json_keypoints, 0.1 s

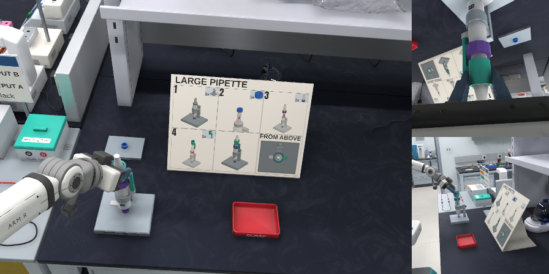R 530 -130 211, 70 -23 -67, 31 95 0, 35. Camera -37 -391 977, 68 7 -73, 16 -98 6
{"arm": {"points": [445.6, -102.9, 291.9, 521.6, -156.3, 211.1, 538.5, -104.4, 211.1]}}

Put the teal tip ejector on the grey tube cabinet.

{"arm": {"points": [445.6, -103.1, 296.2, 527.0, -139.9, 215.4, 533.1, -120.9, 215.4]}}
